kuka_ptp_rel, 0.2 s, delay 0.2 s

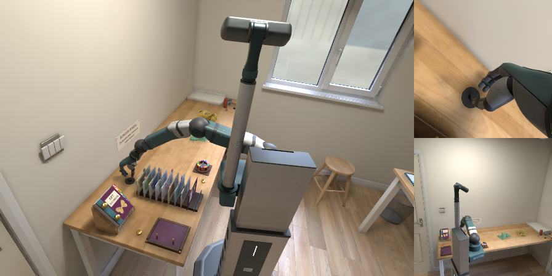R joints -79 71 56 22 0, 182 720 54, -2 -11 -99, 19 98 -11, 28, tips 15 25 125, 21 68 125, 4 68 126. Torso joints 701. Base. Camera -769 291 967, 84 0 -53, 5 -99 9

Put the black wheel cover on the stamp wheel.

PTP_REL {A1 0.07, A2 1.37, A3 -1.06, A4 -0.30, A5 -0.06}
GRIP(27.7)
